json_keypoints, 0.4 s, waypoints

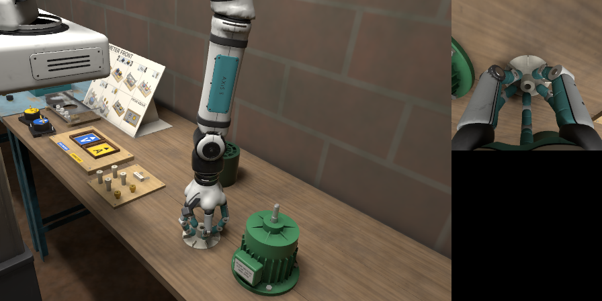R 345 -199 809, 0 0 -100, 53 85 0, 38, tips 0 -26 147, 27 -9 146, 16 22 147, -16 22 147, -27 -8 147. Base. Camera -165 -714 1437, 65 59 -48, 70 -71 9
{"arm": {"points": [345.6, -198.8, 929.0, 330.0, -223.2, 809.0, 360.2, -174.2, 808.9], "thumb": [0.0, -26.3, 146.7], "index": [27.2, -8.6, 146.5], "middle": [15.9, 21.6, 147.1], "ring": [-16.2, 22.0, 146.9], "little": [-26.7, -8.5, 146.7]}, "base": [0.0, 0.0, 0.000]}

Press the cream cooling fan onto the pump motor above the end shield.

{"arm": {"points": [344.9, -198.4, 929.2, 335.1, -214.7, 809.2, 355.0, -182.5, 809.2], "thumb": [0.0, -15.8, 145.4], "index": [16.0, -5.1, 145.1], "middle": [8.5, 12.1, 145.0], "ring": [-9.1, 12.1, 145.1], "little": [-14.9, -5.0, 144.9]}}
